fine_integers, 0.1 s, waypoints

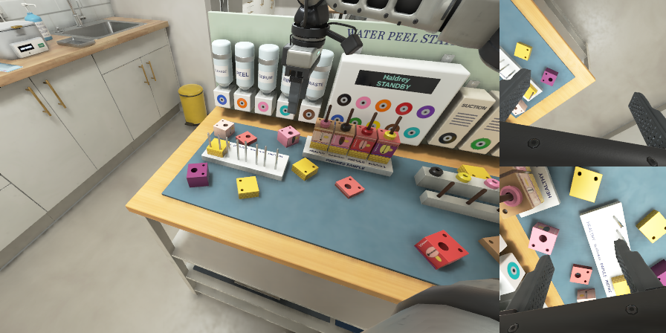R 509 -291 209, 1 0 -100, -70 71 0, 68. L 335 68 440, 0 0 -100, 0 100 0, 110. Base. Head -20 45. Camera 116 -28 445, 67 -24 -71, -34 -94 0
50857,-29089,20917,-11948,28982,-1,6813,33505,6813,44016,33,-31400,17,11000,0,0,0,-3492,7838

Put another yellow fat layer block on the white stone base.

45930,-37898,20916,-9726,29874,49,6813,33490,6917,44022,32,-31408,6,11000,-1,0,1,-3493,7822
